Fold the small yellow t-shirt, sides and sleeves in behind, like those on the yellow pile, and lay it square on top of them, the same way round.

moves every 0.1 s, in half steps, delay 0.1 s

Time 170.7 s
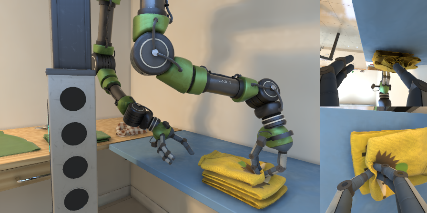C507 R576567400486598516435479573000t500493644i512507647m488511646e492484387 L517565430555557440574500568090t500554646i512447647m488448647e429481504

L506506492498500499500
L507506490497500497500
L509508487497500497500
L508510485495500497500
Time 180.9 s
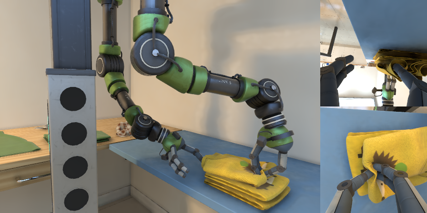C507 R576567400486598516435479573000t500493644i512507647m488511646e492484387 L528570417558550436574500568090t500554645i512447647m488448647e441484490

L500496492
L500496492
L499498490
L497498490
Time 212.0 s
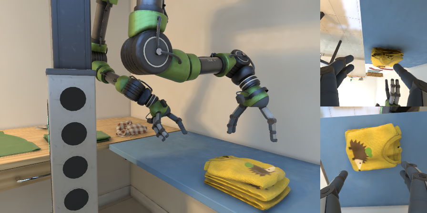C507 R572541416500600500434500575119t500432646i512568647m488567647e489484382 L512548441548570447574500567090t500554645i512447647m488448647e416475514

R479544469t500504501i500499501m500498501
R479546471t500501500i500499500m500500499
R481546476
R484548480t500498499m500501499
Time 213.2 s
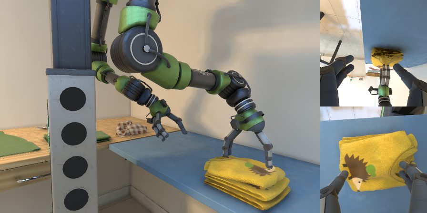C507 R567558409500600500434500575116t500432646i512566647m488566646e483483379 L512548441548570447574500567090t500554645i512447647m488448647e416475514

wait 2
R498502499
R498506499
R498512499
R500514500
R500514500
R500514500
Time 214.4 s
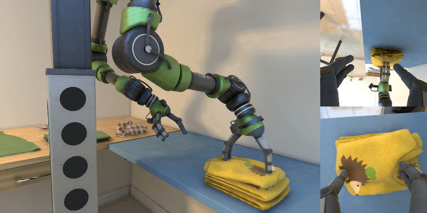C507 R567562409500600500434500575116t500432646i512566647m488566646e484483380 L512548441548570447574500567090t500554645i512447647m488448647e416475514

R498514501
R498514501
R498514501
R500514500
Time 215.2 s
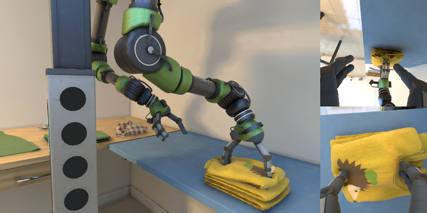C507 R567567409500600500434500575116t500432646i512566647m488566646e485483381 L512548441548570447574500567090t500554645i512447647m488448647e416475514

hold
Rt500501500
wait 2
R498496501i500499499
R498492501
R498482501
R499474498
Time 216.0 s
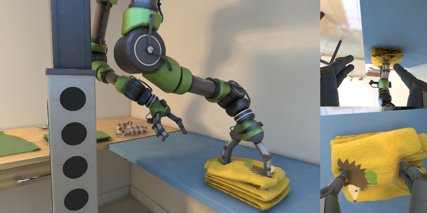C507 R567566409500600500434500575115t500433646i512566646m488566646e485483381 L512548441548570447574500567090t500554645i512447647m488448647e416475514

R499464498i500500501
R499458498
R500454500
R501450502
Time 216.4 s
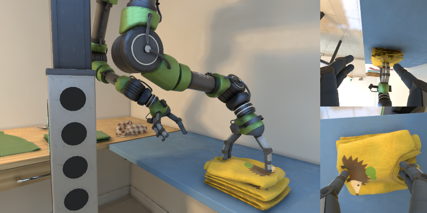C507 R567561409500600500434500575116t500433646i512566647m488566646e483483380 L512548441548570447574500567090t500554645i512447647m488448647e416475514

R502444501
R505440505
R506436507
R508436508
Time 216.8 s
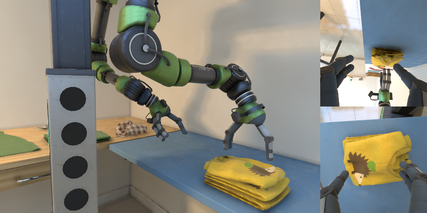C507 R567552409500600500434500575115t500433646i512566647m488566646e482483379 L512548441548570447574500567090t500554645i512447647m488448647e416475514

R508446506
R505460505
R503476503
hold
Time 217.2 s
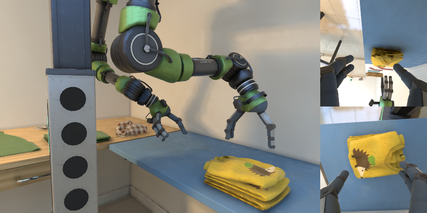C507 R569543410500600500434500575115t500433646i512566647m488566646e483483379 L512548441548570447574500567090t500554645i512447647m488448647e416475514

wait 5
R499500498
hold
hold
R499492496t500491500i500508500m500508500 L497492503t500508501i500492500m500491500
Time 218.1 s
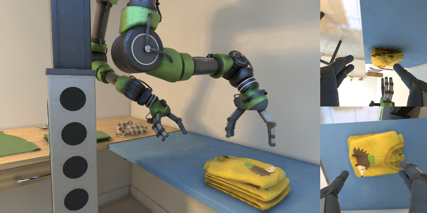C507 R569543411500600500434500575115t500433646i512566647m488566646e483483380 L512548441548570447574500567090t500554645i512447647m488448647e416475514

R498484494 L491484507t500516500i500485500m500485500
R498470492t500494500 L487472514t500518501i500485501m500485501
R497458488 L480462518t500512500i500489500m500489500
R494448485 L477452523t500506499i500493499m500492499
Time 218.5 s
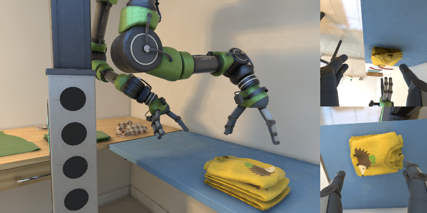C507 R569540410500600500434500575126t500425646i512574647m488574646e483483380 L511545442548570447574500567123t500572646i512431647m488432647e414474515

R493442483 L474446526i500496499
R495438483 L475444528t500501500
R495436483 L473442528m500499500
R495436483 L473440528
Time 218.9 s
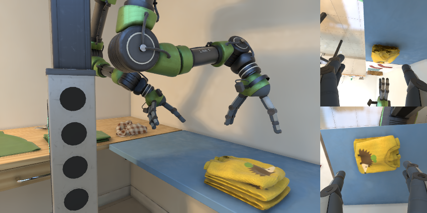C507 R568531407500600500434500575126t500425646i512574647m488574646e481482379 L507537446548570447574500567126t500575645i512427647m488426646e409470520

R495436481 L473440528
R495436481 L475440528
R495436481 L474442526
R495440483 L474444526
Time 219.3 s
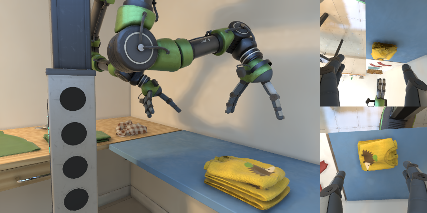C507 R567520404500600500434500575126t500425646i512574647m488574646e480482379 L503527451548570447574501568126t500575646i512426647m488426646e403465525

R496444485 L477450523
R497456488 L482460518
R499468490 L487470512
R498482494 L491482507
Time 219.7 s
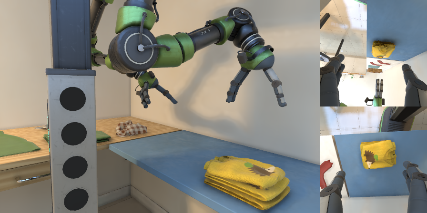C507 R567512402500600500434500575126t500425646i512574647m488574646e481483380 L499519455548570447574500567126t500575646i512426647m488426646e397459528

hold
R499496498
hold
hold
hold
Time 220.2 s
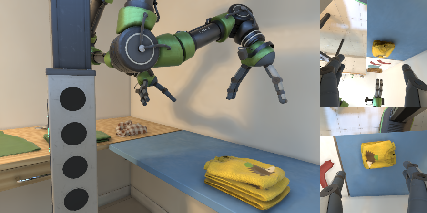C507 R567510402500600500434500575126t500425646i512574647m488574646e481483381 L498518456548570447574500567126t500575646i512426647m488426646e396458529

R499500498
hold
hold
L501500498
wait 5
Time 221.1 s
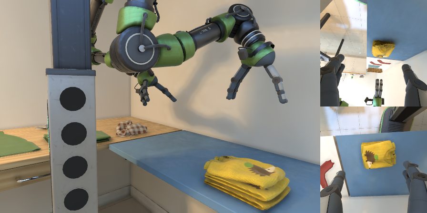C507 R567510402500600500434500575126t500425646i512574647m488574646e481483381 L498518456548570447574500567126t500575646i512426647m488426646e396458529

hold
hold
hold
hold
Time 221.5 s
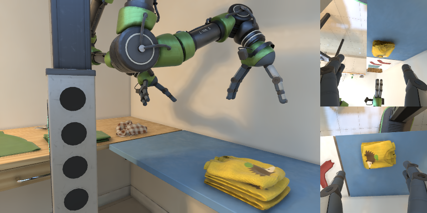C507 R567510402500600500434500575126t500425646i512574647m488574646e481483381 L499518456548570447574500567126t500575646i512426647m488426646e396458529

done
